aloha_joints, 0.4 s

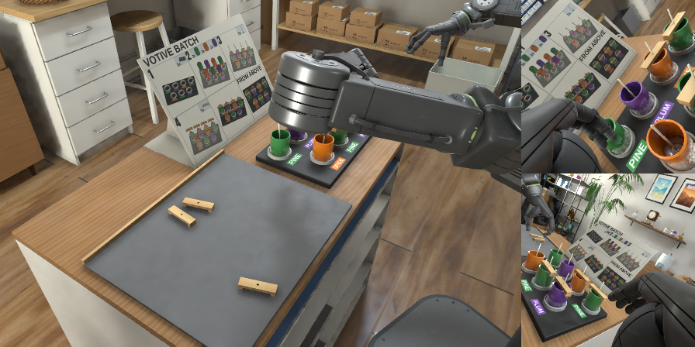R joints 82 72 -84 93 139 -52 -46, 520 -257 187, -3 44 -90, 59 73 34, 81, tips 13 -10 103, 18 89 104, 3 90 105, -11 90 102, -24 88 86. L joints 118 58 -125 130 55 -63 84, 474 202 141, 0 0 -100, -100 -2 0, 42, tips 12 -12 105, 20 -66 105, 5 -67 105, -8 -34 55, -18 -32 50. Torso joints 633. Base. Camera -129 807 662, 63 -46 -62, -59 -81 1
[2.059, 1.013, -2.186, 2.273, 0.965, -1.102, 1.461, 0.52, 0.012, -0.012, 0.105, 0.020, -0.066, 0.105, 0.005, -0.067, 0.105, -0.008, -0.034, 0.055, -0.018, -0.032, 0.050, 1.430, 1.248, -1.466, 1.629, 2.417, -0.908, -0.798, 1.00, 0.013, -0.010, 0.103, 0.018, 0.089, 0.104, 0.003, 0.090, 0.105, -0.011, 0.090, 0.102, -0.024, 0.088, 0.086, 0.633, 0.000, 0.000, 0.000]

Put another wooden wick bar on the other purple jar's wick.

[2.015, 1.564, -2.087, 2.329, 1.149, -0.979, 0.656, 0.52, 0.012, -0.012, 0.105, 0.020, -0.066, 0.105, 0.005, -0.067, 0.105, -0.009, -0.034, 0.055, -0.017, -0.032, 0.050, 1.428, 1.246, -1.467, 1.627, 2.417, -0.907, -0.801, 1.00, 0.013, -0.010, 0.103, 0.018, 0.089, 0.104, 0.003, 0.090, 0.105, -0.011, 0.090, 0.102, -0.024, 0.088, 0.086, 0.635, 0.000, 0.000, 0.000]
